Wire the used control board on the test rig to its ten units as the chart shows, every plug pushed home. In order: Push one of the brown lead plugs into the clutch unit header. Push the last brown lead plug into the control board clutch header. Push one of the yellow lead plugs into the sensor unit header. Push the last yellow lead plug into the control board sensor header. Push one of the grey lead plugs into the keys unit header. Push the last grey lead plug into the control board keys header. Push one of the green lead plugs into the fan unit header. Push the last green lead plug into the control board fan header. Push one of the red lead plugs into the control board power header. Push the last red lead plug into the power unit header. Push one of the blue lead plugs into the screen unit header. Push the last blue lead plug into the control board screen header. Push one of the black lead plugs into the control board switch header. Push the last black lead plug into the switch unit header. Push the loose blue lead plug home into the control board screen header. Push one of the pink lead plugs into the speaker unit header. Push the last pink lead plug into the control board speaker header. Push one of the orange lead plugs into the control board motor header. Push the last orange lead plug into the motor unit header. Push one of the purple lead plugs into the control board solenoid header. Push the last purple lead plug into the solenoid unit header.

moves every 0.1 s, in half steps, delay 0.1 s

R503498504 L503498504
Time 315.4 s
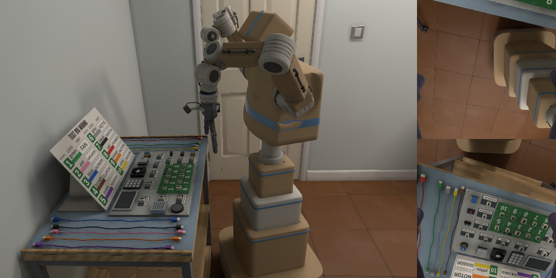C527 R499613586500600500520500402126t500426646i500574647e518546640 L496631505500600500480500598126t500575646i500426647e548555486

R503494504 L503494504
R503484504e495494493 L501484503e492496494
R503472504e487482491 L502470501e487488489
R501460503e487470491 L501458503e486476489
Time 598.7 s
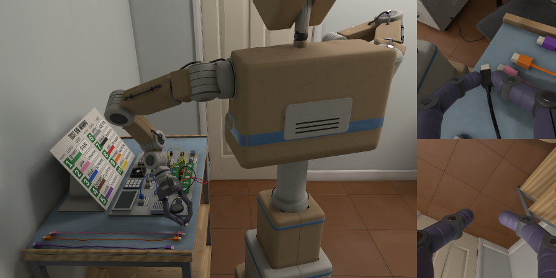C527 R610639569493598516411501455026t500479646i500521647e664549559 L471684464542566438413510452007t500512645i500488645e426590486

L499398539521478517500t500479489i500529483
L495422573525472521500t500476487i500533480
L493456606528470525500t500474484i500536476
L492482621529468527500t500471482i500539472
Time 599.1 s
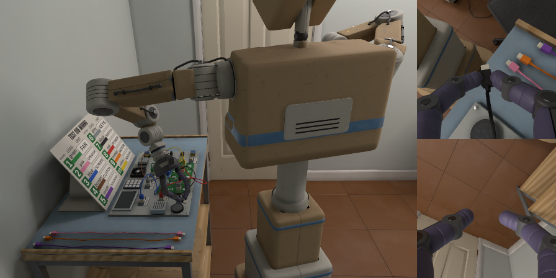C527 R610638568493598516410501455026t500479646i500521647e664549559 L470666474541580456420508440006t500511645i500489645e421576469

L490492624529466532500t500474484i500537475
L492494625531464537500t500474484i500538474
L494494626529462541500t500472483i500540472e505496567
L494496626528462543500
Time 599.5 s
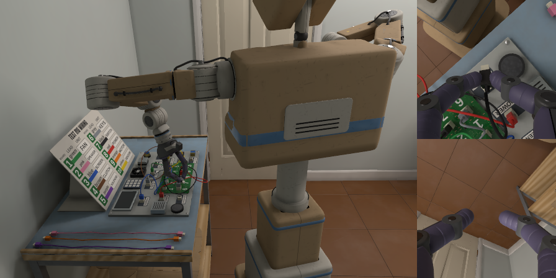C527 R610639569493598516410501455026t500479646i500521647e664549559 L467665500528594483435506424005t500510645i500489645e421574473

L492496630526462546500
L495498629524464547500e549496646
L498498628520464545500e574472663
L495498629516466545500e603454668
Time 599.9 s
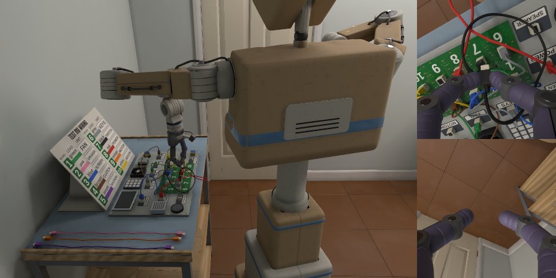C527 R610638569493598516410501455026t500479646i500521647e664549559 L465665527499600504456503410005t500510645i500489645e426574496

L491498632512468548500e632460658
L490496629511470546500e634490626
Re500504500 L491500627508472542500e637522598
L494514608505478536500
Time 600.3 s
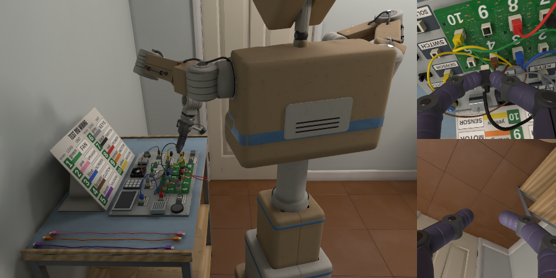C527 R610639569493598516411501455026t500479646i500521647e664549559 L462665555467594509478501403005t500510645i500489645e450567527

L495528593504482529500
L496548563503486521500
L497558534501492516500
L498554513501496512500
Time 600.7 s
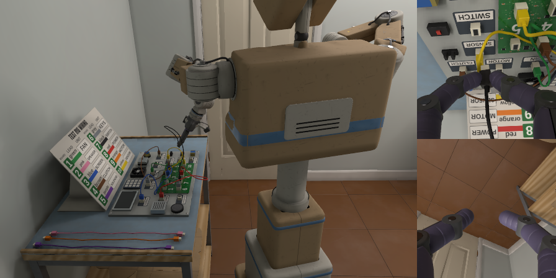C527 R610639569493598516411501455026t500479646i500521647e664549559 L460671575447585503492499400005t500510645i500489645e475578538

L498542504
L497524496
Lt500475485i500538474
Lt500480490i500531482
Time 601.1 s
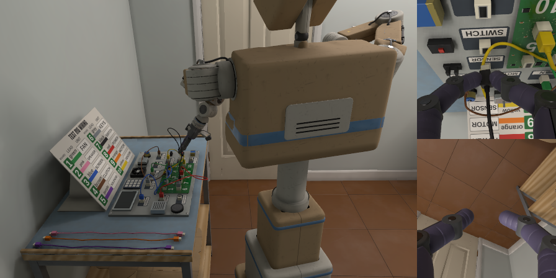C527 R610639569492598516411500455026t500479646i500521647e664549559 L460680577443582502495499400005t500510645i500489645e485588538

Lt500486494i500523488
Lt500489495i500519491
hold
L498498495t500487494
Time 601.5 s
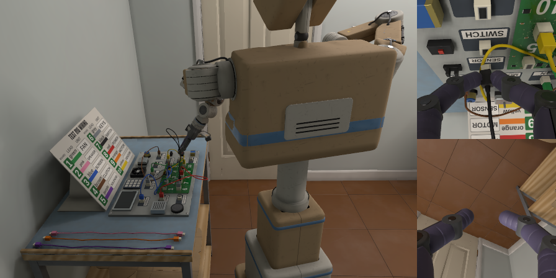C527 R610639569492598516410500455026t500479646i500521647e664550559 L460680577443582503494499400006t500512645i500489645e484588538

L496498494
hold
L496496494
hold
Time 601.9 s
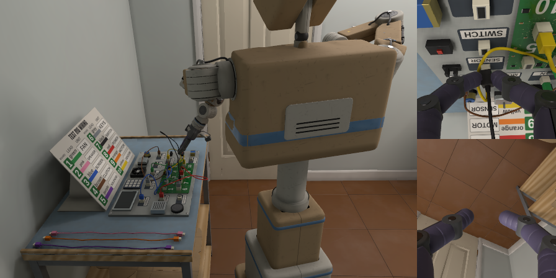C527 R610639569492598516410500455026t500479646i500521647e664550559 L460680577443582503494499400007t500512645i500489645e484588538

hold
hold
hold
hold
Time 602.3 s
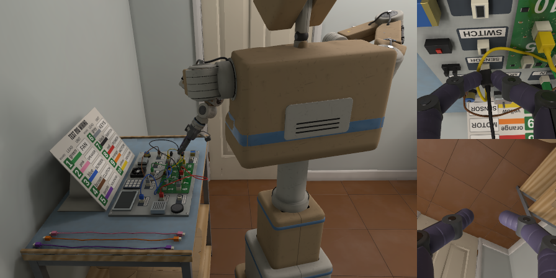C527 R610639569492598516410500455026t500479646i500521647e664550559 L460680577443582503494499400007t500512645i500489645e484588538

hold
hold
hold
hold
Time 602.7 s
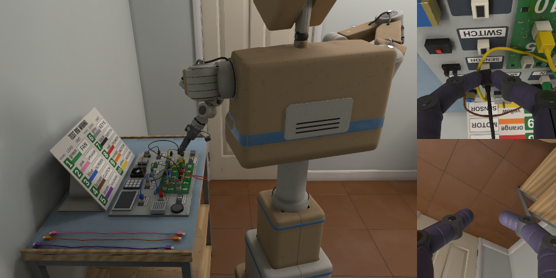C527 R610639569492598516410500455026t500479646i500521647e664550559 L460680577443582503494499400007t500512645i500489645e484588538

hold
hold
L499500497496508500500
L501502498490518502500
L501502498488520503500
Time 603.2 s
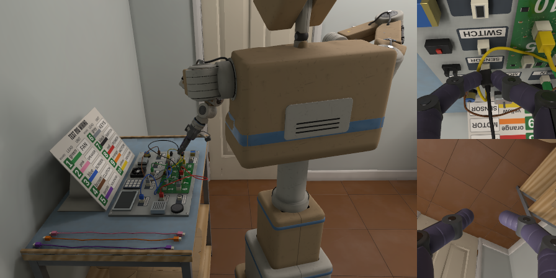C527 R610639569492598516410500455026t500479646i500521647e664550559 L460680577443582503492498400007t500512645i500489645e484588538

L501504498488518503500
L502506496493512501500
L500508496
L497508496
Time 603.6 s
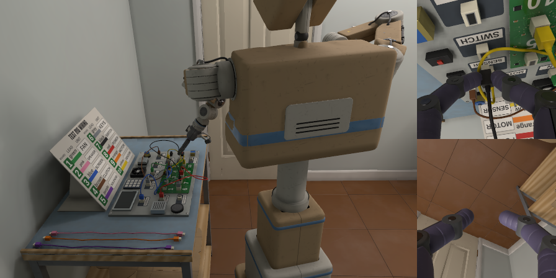C527 R610639569492598516410500455026t500479646i500521647e664550559 L460682578442582504480490403007t500512645i500489645e486589538

L497508496
L500508496
L500510496
L499508497e511524492
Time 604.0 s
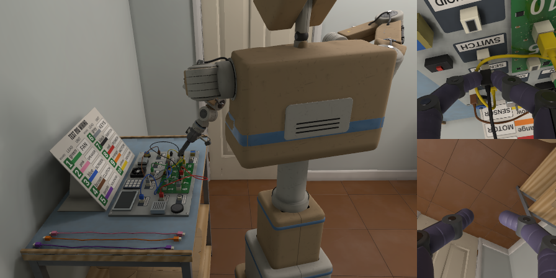C527 R610639569492598516411500455026t500479646i500521647e664550559 L460684577442582504480490403007t500512645i500489645e487591537

L499504497
hold
Lt500483492i500524488
Lt500479490i500528485
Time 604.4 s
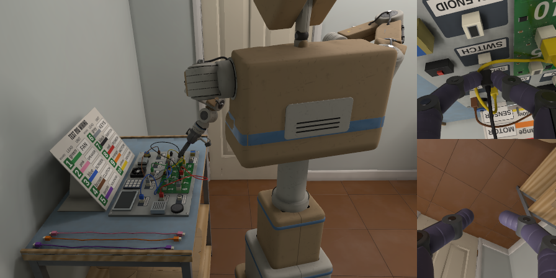C527 R610639569492598516410500455026t500479646i500521647e664549559 L460685578442581504480490403006t500512645i500489645e488594536

Lt500477487i500531481
L498502495t500473484i500537476
L496506494t500470482i500540472
L496512494
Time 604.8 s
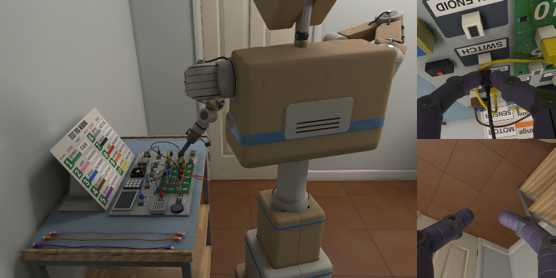C527 R610639569492598516410500455026t500479646i500521647e664549559 L460685578442581504480490403005t500511645i500489645e488594536

L496516494t500471482
L496518494
L496522494
L496524494
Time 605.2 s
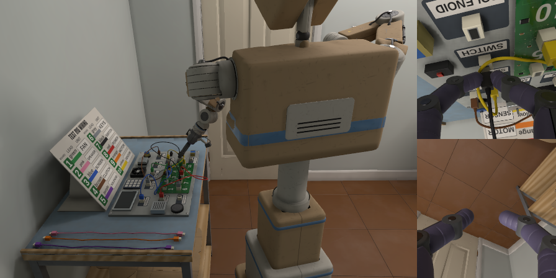C527 R611639568492598516410500455026t500479646i500521647e663549559 L460686578442581504480491402005t500511645i500490644e490595536

L495522493
Li500538475
L498508490
L498504490
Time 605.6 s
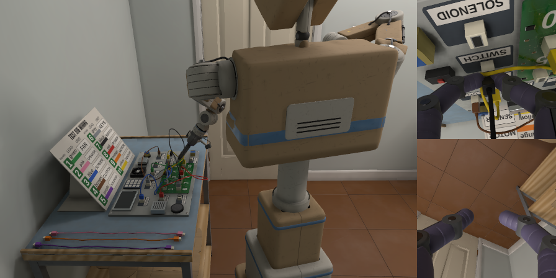C527 R610639569492598516411500455026t500479646i500521647e663549559 L460688578442581504480491402005t500512645i500491643e492598535

L498498490
L498496490498500499500
hold
L500498491
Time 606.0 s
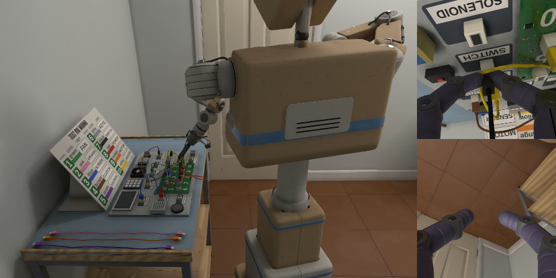C527 R610639569493598516411500455026t500479646i500521647e663549559 L460687578442581504480490403005t500512645i500490643e490596536

hold
hold
hold
L500482491
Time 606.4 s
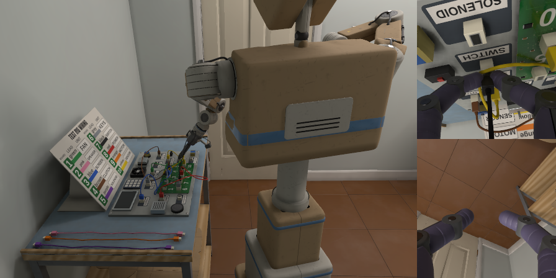C527 R610639569492598516411500455026t500479646i500521647e664549559 L460687578442581504480490403005t500511645i500490644e490596536

L500468491
L496460494t500472483i500536477
L496466494t500475486i500532481
L498478495t500480490i500525487
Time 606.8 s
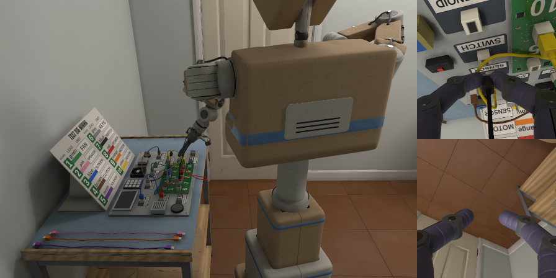C527 R610639569492598516411500455026t500479646i500521647e664549559 L460683578442581504480490403005t500512645i500490644e486592537

Lt500486494i500518493
hold
Li500518492
hold
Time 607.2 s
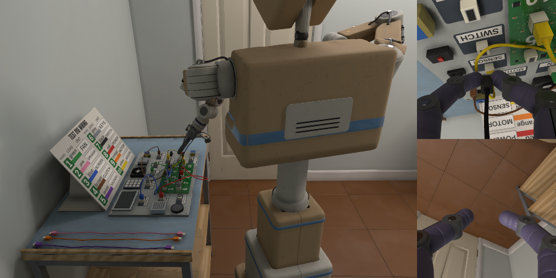C527 R610639569492598516410500455026t500479646i500521647e664549559 L460680578442581504480490403006t500512645i500489645e484590537

hold
hold
hold
hold
